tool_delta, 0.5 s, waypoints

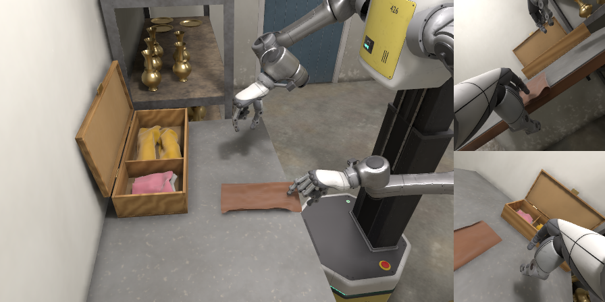R 57 588 888, -6 99 -9, -95 -9 -29, 22, tips 14 24 134, 16 77 136, 7 47 80, -11 43 72. L 230 742 721, -57 82 -4, 82 58 6, 45, tips 12 -9 134, 16 -93 136, 7 -47 80, -10 -43 72. Base. Camera 742, 0 61 79, 100 0 0

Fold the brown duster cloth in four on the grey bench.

R500500500500500500499t500500500i500500500m500500500r500500500 L500509513500500500501t500501500i500499500m500500500r500500500 B500500500
